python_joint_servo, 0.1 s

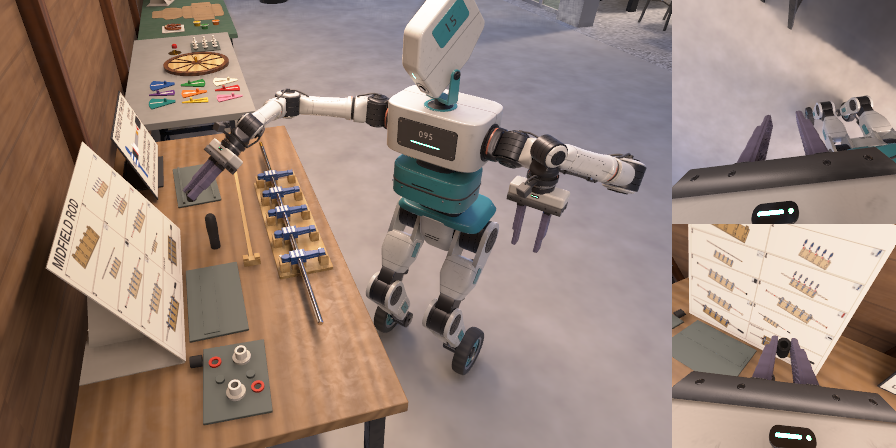R joints 97 58 -87 83 -126 59 49, 707 -448 203, 79 -23 -57, -28 -96 0, 23. L joints 131 80 -102 111 -72 114 34, 341 408 187, -1 0 -100, 0 -100 0, 44. Torso joints 290. Base. Camera 1437 665 994, -63 -50 -59, -61 79 -2
right.servo_j([1.702, 1.020, -1.520, 1.450, -2.205, 1.031, 0.852])
right.gripper.move(0.023)
left.servo_j([2.284, 1.402, -1.777, 1.939, -1.265, 1.995, 0.588])
left.gripper.move(0.044)
torso.move(0.290)
base.move(0.000, 0.000, 0.000)

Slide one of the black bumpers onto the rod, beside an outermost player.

right.servo_j([1.701, 1.011, -1.521, 1.445, -2.208, 1.036, 0.855])
right.gripper.move(0.019)
left.servo_j([2.282, 1.403, -1.778, 1.937, -1.267, 1.992, 0.585])
base.move(-0.013, 0.001, -0.052)
